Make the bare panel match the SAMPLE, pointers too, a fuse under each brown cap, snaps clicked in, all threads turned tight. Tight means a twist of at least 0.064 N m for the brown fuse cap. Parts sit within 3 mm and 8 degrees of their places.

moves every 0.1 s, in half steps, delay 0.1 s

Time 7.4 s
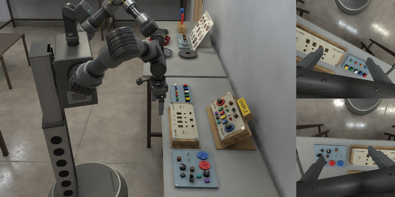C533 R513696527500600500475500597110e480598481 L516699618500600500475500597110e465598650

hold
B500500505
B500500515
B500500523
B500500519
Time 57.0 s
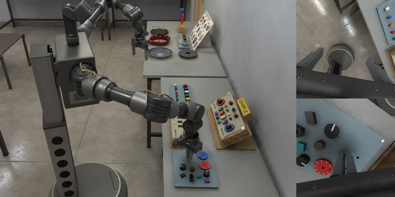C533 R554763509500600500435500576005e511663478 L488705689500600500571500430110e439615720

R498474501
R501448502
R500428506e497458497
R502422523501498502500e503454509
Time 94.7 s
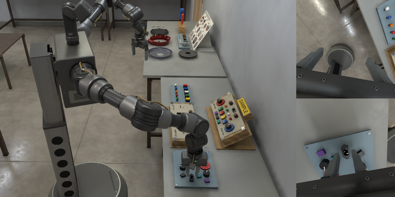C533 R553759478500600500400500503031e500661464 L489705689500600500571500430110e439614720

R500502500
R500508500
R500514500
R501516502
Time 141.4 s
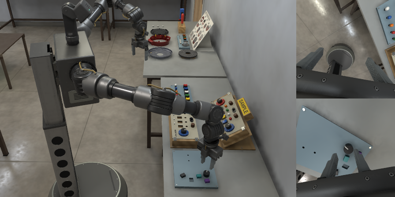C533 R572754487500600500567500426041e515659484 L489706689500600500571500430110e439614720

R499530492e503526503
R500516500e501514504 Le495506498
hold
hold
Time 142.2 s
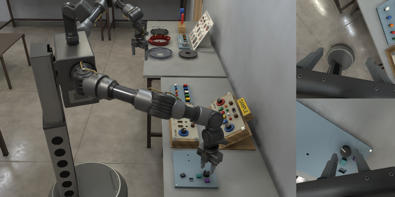C533 R572759486500600500569500427041e515664485 L488705689500600500571500430110e439614720

R499512498
R497520499
R498526501
R498526501
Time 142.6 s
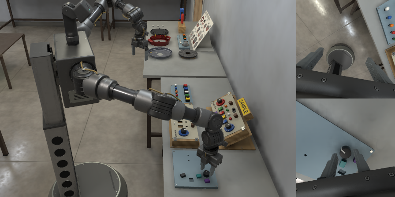C533 R572762486500600500569500427041e515666485 L488705689500600500571500430110e439614720

R500520500
hold
hold
hold
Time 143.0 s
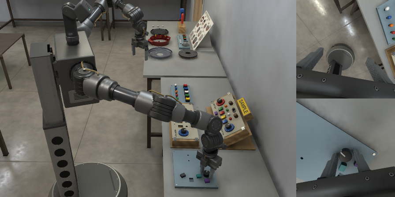C533 R572765486500600500569500427041e516668486 L489706689500600500571500430110e439614720

R500500500500500500460
R500500500
hold
hold
hold
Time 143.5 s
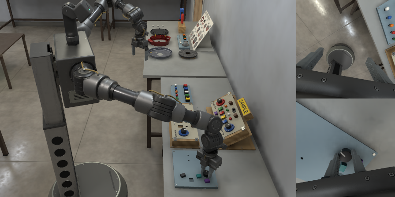C533 R572765486500600500569500427029e516668486 L488705689500600500571500430110e439614720

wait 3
R500490500
R498476501
R499454503
R497436510500502500500
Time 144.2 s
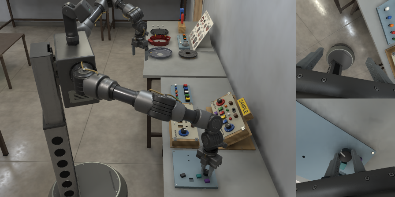C533 R572762486500600500569500427029e515667485 L489706689500600500571500430110e439614720

R495430527500508500500
R491438550500516500500
R488458577498522501500
R484478600501528502500
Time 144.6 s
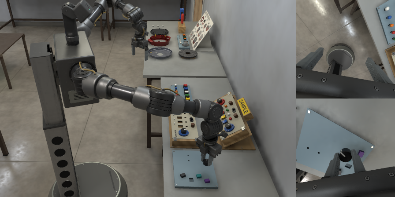C533 R571750492501600500563500423029e514659482 L488705689500600500571500430110e439614720

R481492622501534502500
R481498633501538502500
R479500638500540500500e525490557
R477500639500542500500e527492567
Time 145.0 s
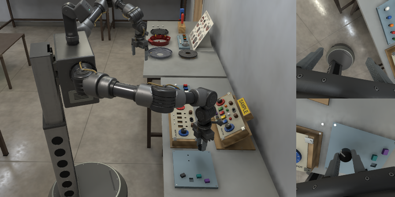C533 R568748516500600500544500410029e516658488 L489705689500600500571500430110e439614720

R478500636500542500500e527492573
R479500638502542499500e525494580
R479500638502540499500e524496587
R479500638501540502500e522498599
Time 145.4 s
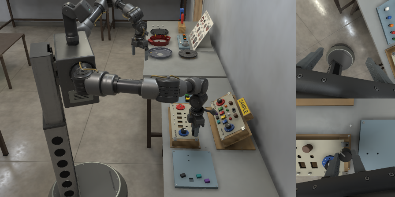C533 R563748544500600500517500401029e522656502 L488706689500600500571500430110e439614720

R479498638501540502500e517496609
R479500638500542500500e511500611
R479500640502542499500e505506611
R479498638502540499500e497502618
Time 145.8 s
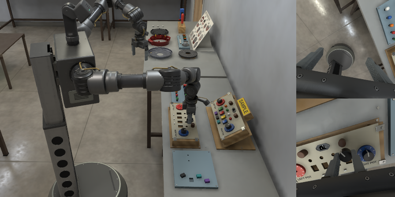C533 R559748571500600500489500401029e526656523 L489706689500600500571500430110e439614720

R478500636500540500500e490504623
R479498634500540500500
R481500627500536500500
R481500611500532500500
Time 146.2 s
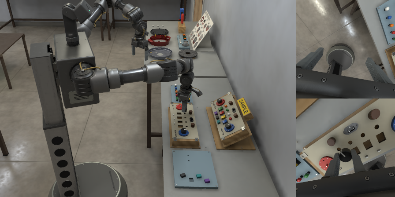C533 R555748598500600500462500407029e524657547 L488705689500600500571500430110e439614720

R485500587501526497500
R489502562502520499500e472502568
R496508536e481500546 Le501498502
R500512517500504500500
